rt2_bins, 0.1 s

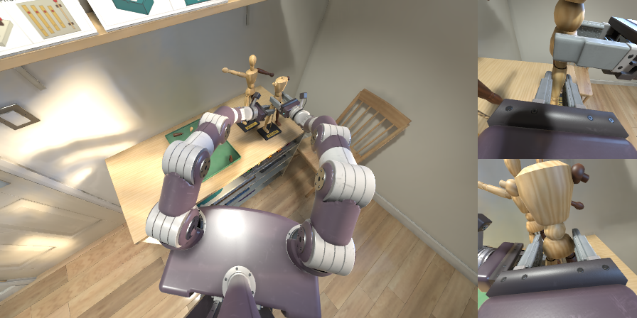R 728 -80 265, 75 66 -1, 66 -75 0, 57. L 709 -59 198, 63 -71 -31, -76 -65 -5, 24. Base. Camera 11 10 801, 51 8 -86, 15 -99 0

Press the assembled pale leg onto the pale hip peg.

0 128 128 128 129 128 128 126 128 128 128 128 128 129 255 128 128 128
